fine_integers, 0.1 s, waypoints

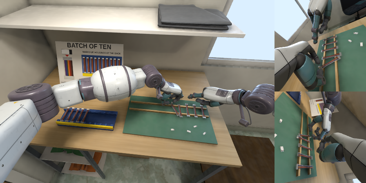R 652 -359 89, 42 -10 -90, 57 80 18, 0, tips 44 96 117, 40 136 150, 8 49 80. L 692 -193 37, 2 -7 -100, -30 95 -7, 10, tips 25 -37 133, 26 -79 135, 8 -54 93. Base. Head 0 46. Camera 202 0 631, 70 0 -72, 0 -100 0
65213,-35900,8942,8667,25583,576,0,4449,9583,11705,4004,13555,14980,772,4944,8041,69191,-19279,3664,-4829,30886,-1100,960,2454,-3669,13285,2603,-7935,13511,808,-5402,9262,0,0,0,-10,7980

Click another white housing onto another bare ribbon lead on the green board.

65169,-35918,8935,8625,25604,588,0,4453,9635,11756,3991,13551,14988,770,4945,8033,69246,-19266,3273,-5064,30818,-1104,952,2442,-3561,13236,2584,-7850,13457,851,-5419,9200,4,4,0,28,7997
